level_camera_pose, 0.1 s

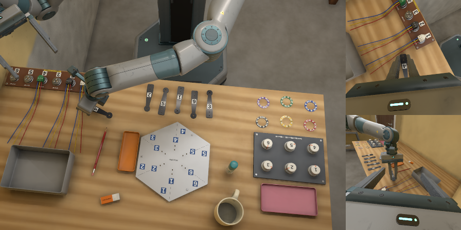R -423 874 510, 61 41 -68, -73 -5 -69, 128. L -299 1063 446, -35 93 12, 41 3 91, 23. Camera 1108, 0 93 36, 100 0 0
R394719377561541432427495431128 L425766361465593512541503591023

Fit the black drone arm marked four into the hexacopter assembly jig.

L431761358463593506523503597000
